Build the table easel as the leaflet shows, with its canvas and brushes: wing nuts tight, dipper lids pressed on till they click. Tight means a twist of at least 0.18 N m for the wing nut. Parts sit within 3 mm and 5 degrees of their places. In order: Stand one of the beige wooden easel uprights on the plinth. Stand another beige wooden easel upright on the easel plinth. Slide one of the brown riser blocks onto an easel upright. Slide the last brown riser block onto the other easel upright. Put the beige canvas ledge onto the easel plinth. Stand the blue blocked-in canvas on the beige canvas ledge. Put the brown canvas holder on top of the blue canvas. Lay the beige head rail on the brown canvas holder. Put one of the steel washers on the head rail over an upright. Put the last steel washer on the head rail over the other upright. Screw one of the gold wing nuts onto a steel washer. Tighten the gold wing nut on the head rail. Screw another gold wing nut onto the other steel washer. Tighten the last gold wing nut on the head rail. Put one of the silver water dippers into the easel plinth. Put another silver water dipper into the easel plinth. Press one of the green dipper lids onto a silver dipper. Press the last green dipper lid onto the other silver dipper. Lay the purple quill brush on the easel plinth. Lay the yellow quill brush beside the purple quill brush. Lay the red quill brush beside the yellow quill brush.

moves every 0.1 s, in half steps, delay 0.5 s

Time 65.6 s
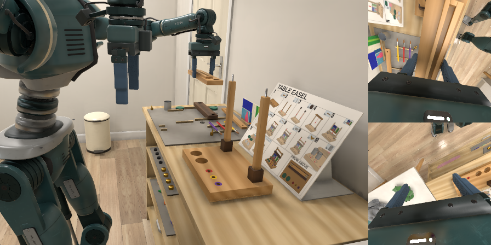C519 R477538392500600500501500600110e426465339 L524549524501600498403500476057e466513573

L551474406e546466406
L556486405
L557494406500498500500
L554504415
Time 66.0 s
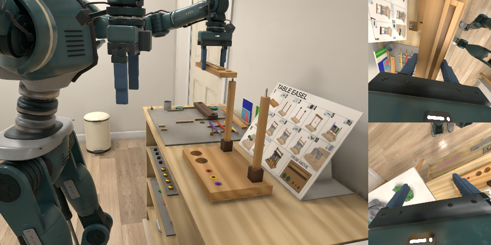C519 R477538392500600500501500600110e426466339 L532541506499600499403499476057e479504557

L547512427
L531520454501500499500
L515522478
L506516494
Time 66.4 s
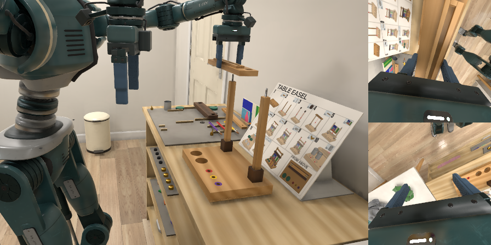C519 R477538392500600500501500600110e426465339 L543537486499600499403499475057e488498534

hold
hold
hold
L499502501
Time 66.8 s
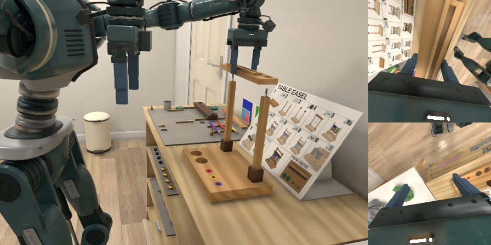C519 R477538392500600500501500600110e426465339 L550540474499600500403499474057e491499518

L499506501
L499508501499500499500
L501510501
L501510501
L500510500
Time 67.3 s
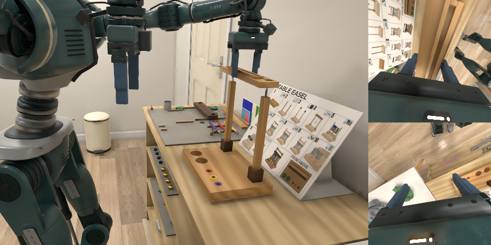C519 R477538392500600500501500600110e426465339 L550541474500600500403500474057e491499519

L497510500
L499510501
L499510501500498500500
L500510500
